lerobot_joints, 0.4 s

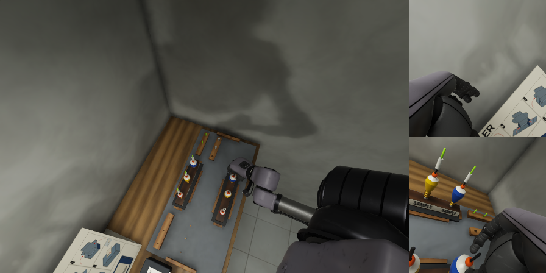R joints -42 15 114 -11 -36 36, 250 -357 151, 4 0 -100, 96 -26 4, 12, tips 15 27 124, 22 64 126, 5 44 72, -11 40 64, -27 38 58. L joints 3 26 131 21 -94 17, 450 340 395, 0 0 -100, -100 0 0, 96, tips 15 12 123, 26 -105 124, 5 -106 125, -16 -106 122, -40 -102 103. Torso joints 751. Base. Head -54 60. Camera 199 -54 987, 29 -40 -87, -81 -58 0
{"right_j1.pos": -42.0, "right_j2.pos": 15.3, "right_j3.pos": 113.8, "right_j4.pos": -10.7, "right_j5.pos": -35.7, "right_j6.pos": 36.1, "right_grip.pos": 13, "right_thumb_x.pos": 14.8, "right_thumb_y.pos": 26.7, "right_thumb_z.pos": 124.1, "right_index_x.pos": 21.9, "right_index_y.pos": 63.7, "right_index_z.pos": 126.0, "right_middle_x.pos": 5.0, "right_middle_y.pos": 43.9, "right_middle_z.pos": 72.5, "right_ring_x.pos": -11.4, "right_ring_y.pos": 40.1, "right_ring_z.pos": 63.7, "right_little_x.pos": -27.1, "right_little_y.pos": 37.7, "right_little_z.pos": 57.8, "left_j1.pos": 3.0, "left_j2.pos": 25.9, "left_j3.pos": 130.9, "left_j4.pos": 21.3, "left_j5.pos": -93.7, "left_j6.pos": 16.7, "left_grip.pos": 100, "left_thumb_x.pos": 15.0, "left_thumb_y.pos": 12.0, "left_thumb_z.pos": 123.1, "left_index_x.pos": 25.9, "left_index_y.pos": -105.4, "left_index_z.pos": 124.4, "left_middle_x.pos": 5.0, "left_middle_y.pos": -106.2, "left_middle_z.pos": 125.3, "left_ring_x.pos": -16.1, "left_ring_y.pos": -106.3, "left_ring_z.pos": 121.7, "left_little_x.pos": -39.7, "left_little_y.pos": -102.0, "left_little_z.pos": 103.2, "t1.pos": 750.7, "forward.pos": 0.0, "left.pos": 0.0, "turn_left.pos": 0.0, "pan.pos": -54.3, "tilt.pos": 60.3}

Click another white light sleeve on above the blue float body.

{"right_j1.pos": -43.1, "right_j2.pos": 20.6, "right_j3.pos": 113.4, "right_j4.pos": -8.4, "right_j5.pos": -34.1, "right_j6.pos": 38.4, "right_grip.pos": 9, "right_thumb_x.pos": 14.8, "right_thumb_y.pos": 29.7, "right_thumb_z.pos": 124.1, "right_index_x.pos": 21.7, "right_index_y.pos": 63.6, "right_index_z.pos": 125.2, "right_middle_x.pos": 5.0, "right_middle_y.pos": 43.8, "right_middle_z.pos": 74.1, "right_ring_x.pos": -11.5, "right_ring_y.pos": 40.4, "right_ring_z.pos": 65.5, "right_little_x.pos": -27.1, "right_little_y.pos": 37.7, "right_little_z.pos": 59.1, "left_j1.pos": 3.0, "left_j2.pos": 25.9, "left_j3.pos": 130.9, "left_j4.pos": 21.3, "left_j5.pos": -93.7, "left_j6.pos": 16.6, "left_grip.pos": 100, "left_thumb_x.pos": 15.0, "left_thumb_y.pos": 11.9, "left_thumb_z.pos": 123.1, "left_index_x.pos": 25.9, "left_index_y.pos": -105.4, "left_index_z.pos": 124.4, "left_middle_x.pos": 5.0, "left_middle_y.pos": -106.2, "left_middle_z.pos": 125.3, "left_ring_x.pos": -16.1, "left_ring_y.pos": -106.3, "left_ring_z.pos": 121.7, "left_little_x.pos": -39.7, "left_little_y.pos": -102.0, "left_little_z.pos": 103.2, "t1.pos": 750.7, "forward.pos": 0.0, "left.pos": 0.2, "turn_left.pos": 0.0, "pan.pos": -54.3, "tilt.pos": 60.3}
